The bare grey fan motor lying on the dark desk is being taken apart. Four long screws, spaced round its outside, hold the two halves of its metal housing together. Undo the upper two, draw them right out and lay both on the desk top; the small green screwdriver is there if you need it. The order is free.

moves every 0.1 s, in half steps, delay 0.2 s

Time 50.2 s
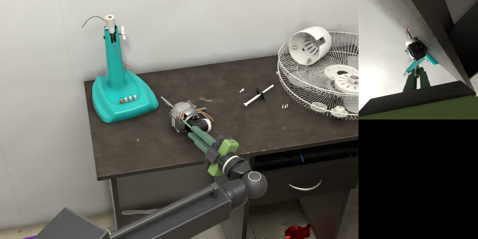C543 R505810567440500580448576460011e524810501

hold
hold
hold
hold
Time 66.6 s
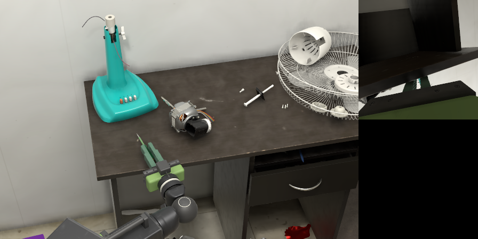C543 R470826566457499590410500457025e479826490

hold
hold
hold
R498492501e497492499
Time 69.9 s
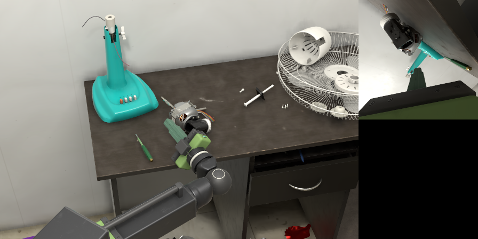C543 R489806573447496585450582473000e506809503

R542498527550494427500
R531500530548496430500
R514502532545498437500
R500504533539498443500
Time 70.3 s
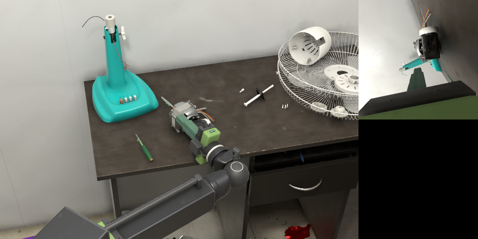C543 R497806577442495581489599498000e516809510

R488504532531500453500
R483504528524500463500
R484504520
R489502512508500487500
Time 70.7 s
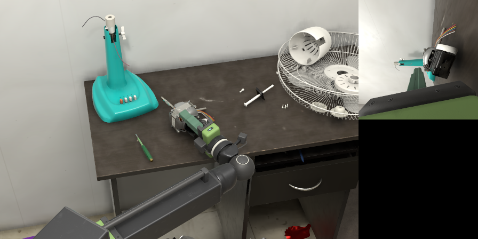C543 R497806582440496580518597518000e517809515

hold
hold
hold
hold
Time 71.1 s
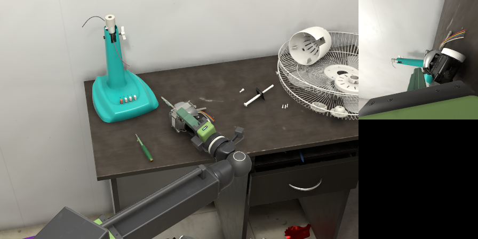C543 R496807584439497579525594523000e516809516

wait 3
R502510503496500498500
R502518503492502496500
R496522501491502494500
R488518493
R482518490492500496500
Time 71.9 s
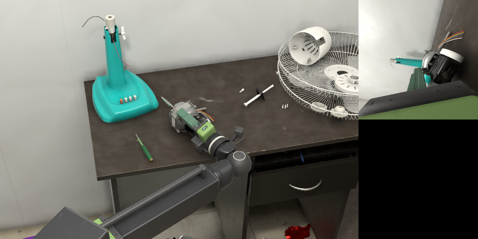C543 R496808584440499580527594521000e516809516

R480518487
R481508489496500498500
R487498492501500502500
R503488505504500502500
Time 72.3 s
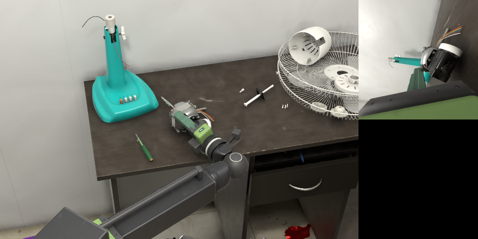C543 R493809582440501580528594520000e513809514

R520484516505500504500
R525494520503500501500
R520508516496500498500
R505514504494500494500
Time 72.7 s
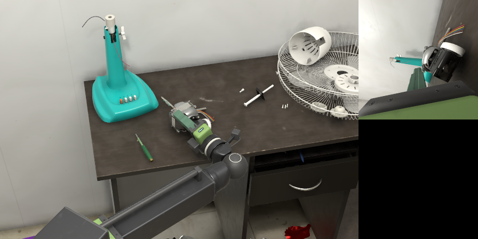C543 R495808584440498580526594522000e515809515

R492518496
R485518491494500494500
R480516487
R482508488497500499500
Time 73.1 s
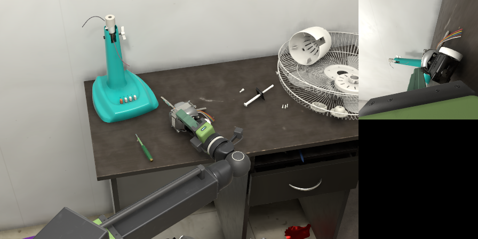C543 R495808584440500580527594521000e515809515

R487498492501500502500
R503488505502500503500
R519484514505500504500
R524494518501500502500
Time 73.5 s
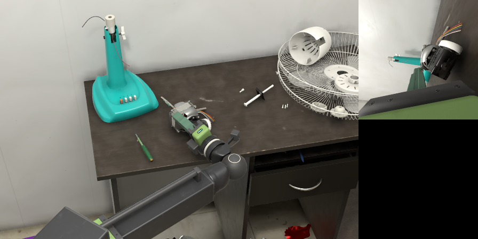C543 R493809582440500580527594521000e513809514

R519508514496500498500
R505514504494500494500
R492516496
R483518489494500494500
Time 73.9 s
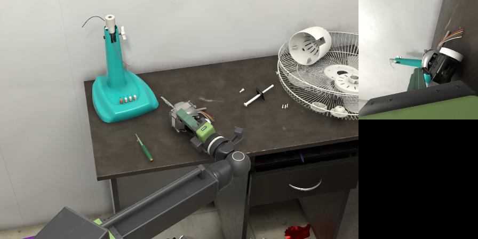C543 R495808584440499580526594521000e516809516

R480518487
R482510488496500498500
R487498492501500502500
R505488504504500502500
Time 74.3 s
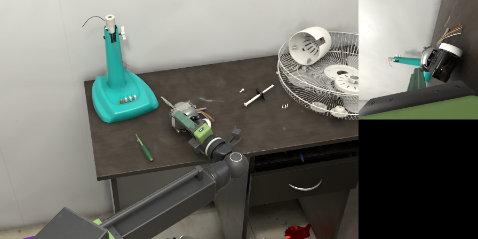C543 R493809583440501580528594520000e513809514

R519482514505500504500
R522484515
R515492512
hold
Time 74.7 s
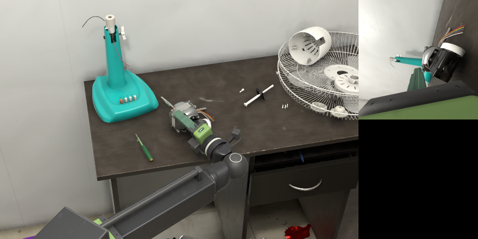C543 R495807584440498580526594522000e515809515

hold
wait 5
R501508502499500498500
R502516503495500496500
R497520499
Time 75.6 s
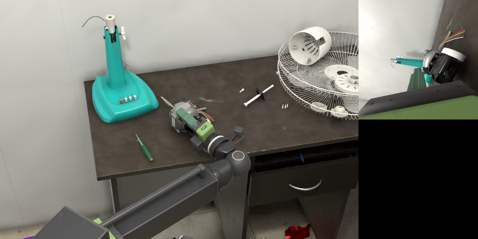C543 R495807584440498580526594522000e516808516

R488518493495500496500
R483518489495500496500
R480518487
R482508488496500498500
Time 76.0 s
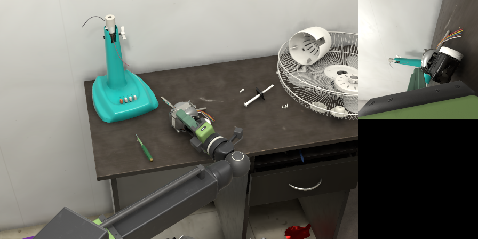C543 R494808584440500580527594521000e515809515

R487498492500500500500
R505488504502500503500
R520484516505500504500
R525494520501500502500
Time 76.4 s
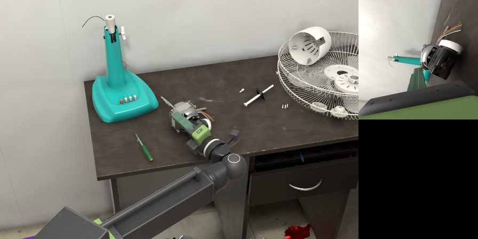C543 R492809582440500580528594521000e513808514

R519508514496500498500
R505514504
R491516494495500496500
R483518489495500496500
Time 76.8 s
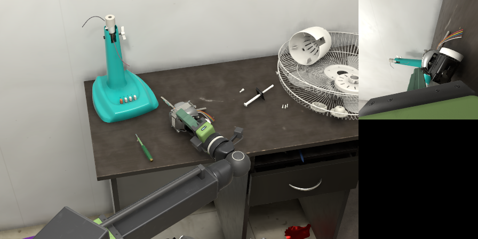C543 R495808584440500580527594521000e516808516

R480518487495500496500
R482510488497500499500
R487498492501500502500
R505488504505500504500
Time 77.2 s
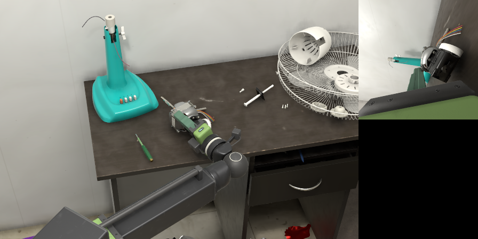C543 R493809583440501580528594520000e513808514

R519484514
R524494518503500501500
R519508514496500498500
R505514504495500496500
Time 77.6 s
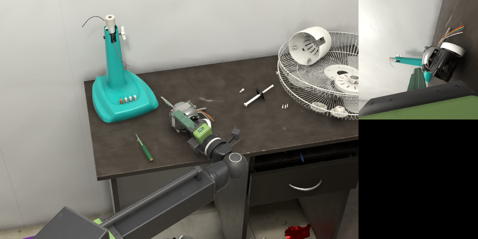C543 R495808584440499580526594522000e515808515

R491516494495500496500
R483518489495500496500
R480518487
R482508488497500499500
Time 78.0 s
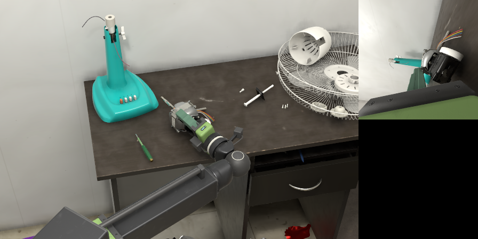C543 R494808584440500580528594520000e515808515

R489498490501500502500
R504488502505500504500
R519484514
R524494518501500502500
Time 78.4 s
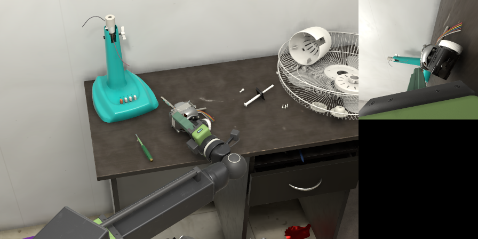C543 R493809582440500580527594520000e513808514

R520508516496500498500
R503514505495500496500
R491516494495500496500
R483518489495500496500
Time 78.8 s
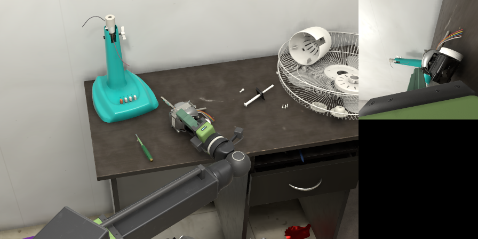C543 R495808584440500580527594521000e516808516

R480518487
R482508488499500498500
R487498492501500502500
R505488504505500504500
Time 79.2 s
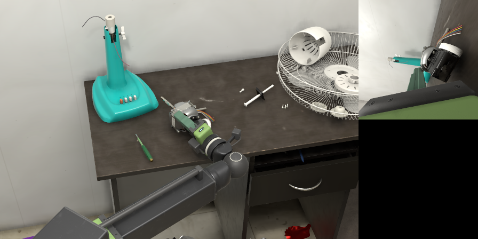C543 R493809582440501580528594520000e513808514

R519482514506500506500
R523486516
R515492512
hold
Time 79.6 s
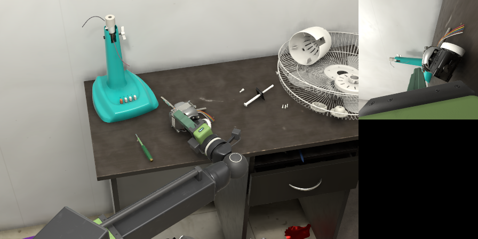C543 R495807584440498580526594522000e515808515

hold
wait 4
R501508502498500497500
R504516502495500496500
R497520499494500494500
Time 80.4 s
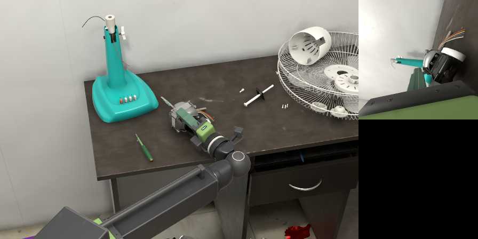C543 R495807584440498580526594522000e516808516

R491518494
R483518489495500496500
R481518486495500496500
R482508488496500498500
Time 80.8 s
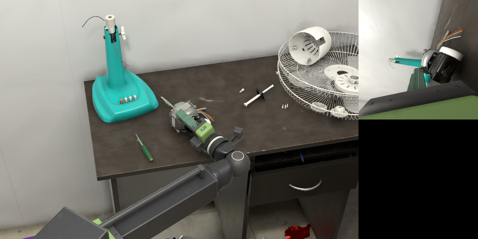C543 R495808584440500580527594521000e515809515

R487496492501500502500
R505488504502500503500
R519484514505500504500
R524494518501500502500
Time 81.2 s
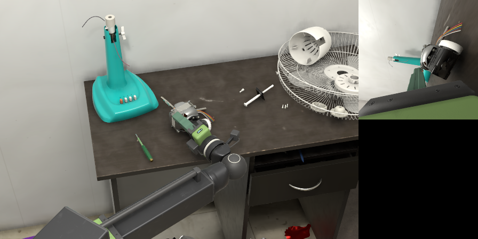C543 R493808582440500580527594521000e513809514

R519508514496500498500
R505514504495500496500
R492516496494500494500
R485518491
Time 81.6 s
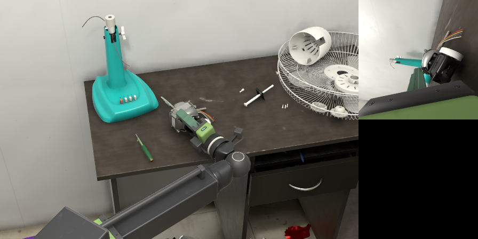C543 R495808584440499580527594521000e516809516

R480518487
R482508488497500499500
R487498492501500502500
R505488504502500503500
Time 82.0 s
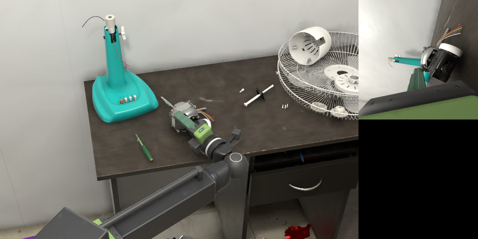C543 R493809582440501580528594520000e513809514

R519484514505500504500
R524494518501500502500
R519508514498500497500
R505516504495500496500
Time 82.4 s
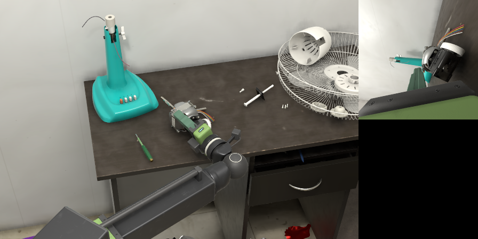C543 R495807584440499580526594521000e515808515

R491516494495500496500
R483518489
R480518487495500496500
R482508488499500498500
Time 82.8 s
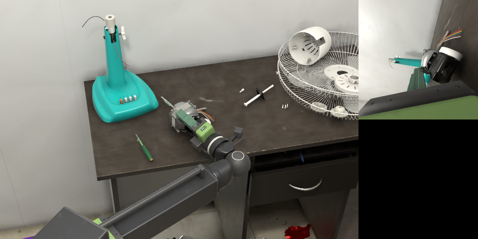C543 R495808583440501580528594520000e515808515

R487496492501500502500
R505488504504500502500
R519484514505500504500
R524494518500500500500
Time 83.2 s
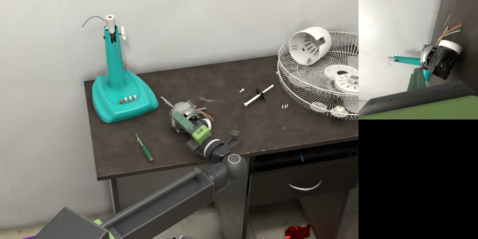C543 R493809582440499580527594521000e513809514

R519508514496500498500
R503514505493500497500
R492516496495500496500
R483518489495500496500
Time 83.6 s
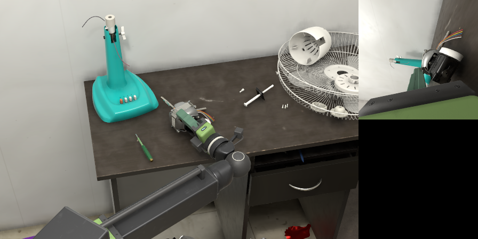C543 R496808584440500580527594521000e516808516

R480518487
R482508488499500498500
R487496492501500502500
R504488502505500504500
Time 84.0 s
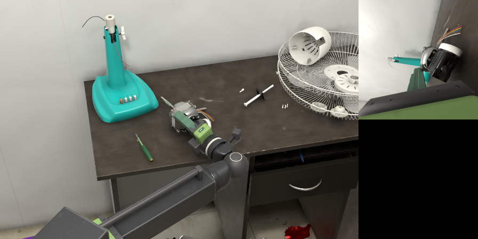C543 R493809582440501580528594520000e513808514

R519482514506500506500
R523486516
R515492512
hold
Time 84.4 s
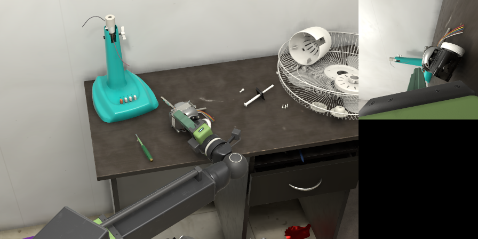C543 R495807584440498580526594522000e515808515

hold
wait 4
R502508503498500497500
R503518505495500496500
R498520501494500494500
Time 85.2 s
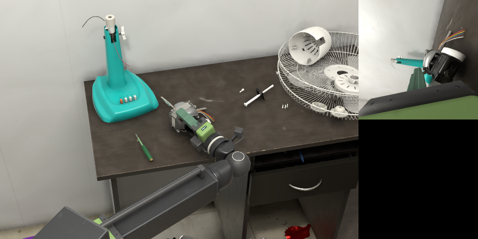C543 R495807584440498580526594522000e515808516

R491518494
R482518488495500496500
R480518487
R482508488497498499500
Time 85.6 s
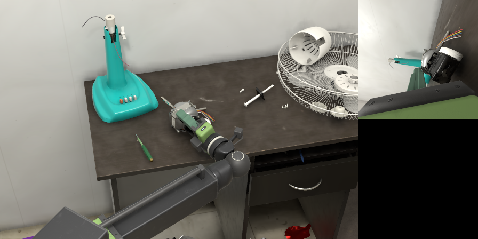C543 R495808584440500580528594521000e515809515

R488496493501498502500
R505488504502500503500
R519484514505500504500
R524494518500500500500
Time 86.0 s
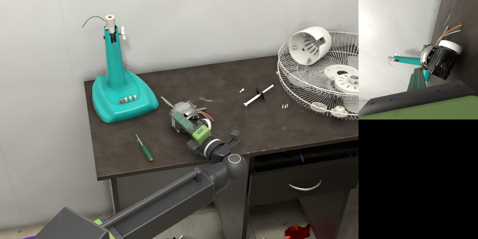C543 R493809582440499580527594521000e513809514

R519508514496500498500
R505516504495500496500
R491516494495500496500
R483518489495500496500
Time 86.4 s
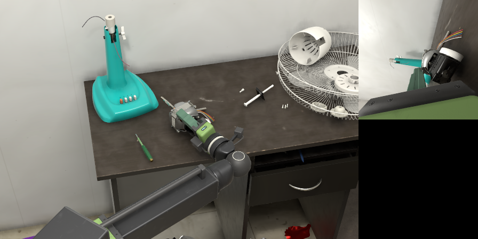C543 R496808584440500580527594521000e516808516

R480518487
R482508488499500498500
R489496490501500502500
R505488504505500504500
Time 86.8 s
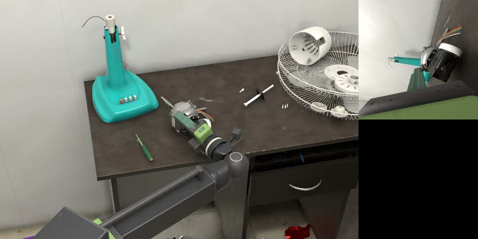C543 R493809582440501580528594520000e513808514

R519484514
R524494518501500502500
R519508514496500498500
R503514505
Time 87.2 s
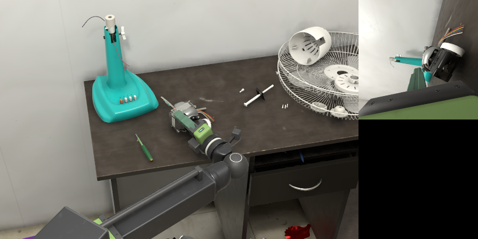C543 R495808584440499580526594522000e515808515

R492516496495500496500
R483518489495500496500
R480518487
R482508488499500498500
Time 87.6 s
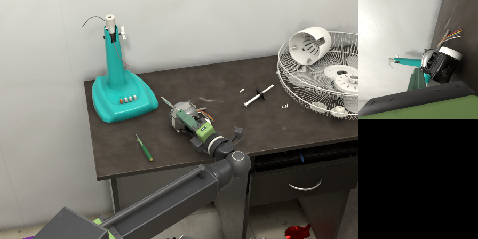C543 R495808583440501580527594520000e515808515

R487496492501500502500
R505488504505500504500
R519482514
R524494518
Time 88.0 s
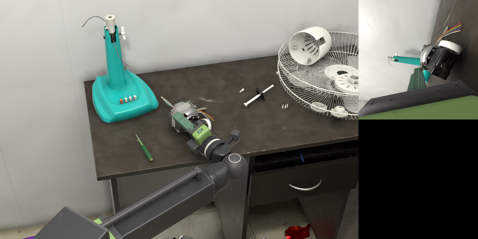C543 R493809582440500580527594520000e513808514

R519508514496500498500
R505516504495500496500
R492516496495500496500
R483516489495500496500
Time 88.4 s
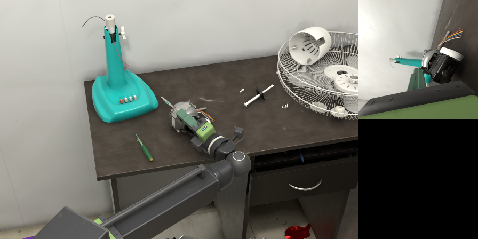C543 R496808584440500580527594521000e516808516

R480516487
R480506487499500498500
R487494492504500502500
R504486502505500504500
